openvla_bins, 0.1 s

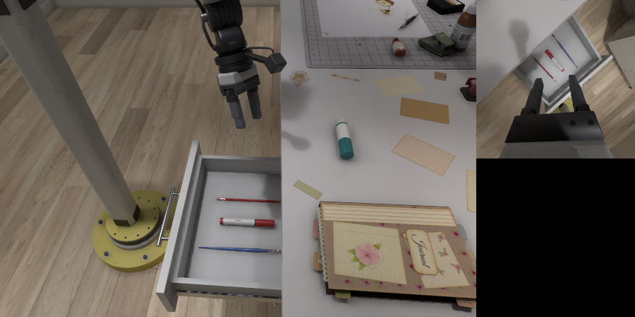R 20 -79 630, 24 90 37, -62 44 -65, 41. Camera 721, -4 -67 -74

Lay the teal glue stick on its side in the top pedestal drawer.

137 126 125 130 141 133 167
